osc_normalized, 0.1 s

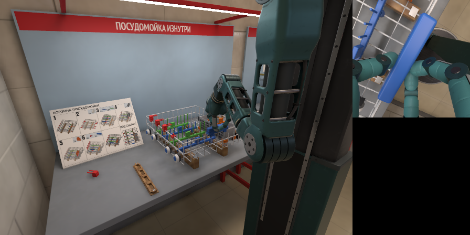R -61 -297 187, -23 -9 -97, -1 100 -9, 10, tips 0 -27 152, 5 3 145, -6 3 146. Base. Camera 453 225 505, -46 -82 -34, -86 50 -4

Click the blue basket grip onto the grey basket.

[0.002, -0.003, -0.018, 0.000, 0.000, 0.000, 0.59, 0.000, 0.000, 0.000, 0.003, -0.002, 0.009, -0.012, 0.002, 0.011, 0.000, 0.000, 0.000]
